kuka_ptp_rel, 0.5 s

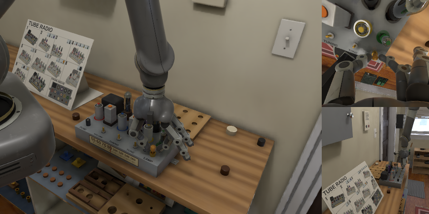R joints -14 38 -11 130 17 14 29, 462 11 89, 3 -4 -100, 68 -74 5, 17, tips 0 -22 175, 30 109 170, 0 19 177, -30 102 173. Torso joints 884. Base. Camera 53 -463 610, 57 63 -52, 77 -63 7

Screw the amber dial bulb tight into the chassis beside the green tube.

PTP_REL {A1 7.72, A2 -0.70, A3 7.45, A4 0.70, A5 -14.90, A6 -2.25, A7 -21.59}
GRIP(19.9)
SET_index({index_x 0.0, index_y 8.7, index_z -6.0})
SET_middle({middle_x 0.0, middle_y 1.2, middle_z 0.1})
SET_ring({ring_x 0.0, ring_y 15.9, ring_z -11.7})
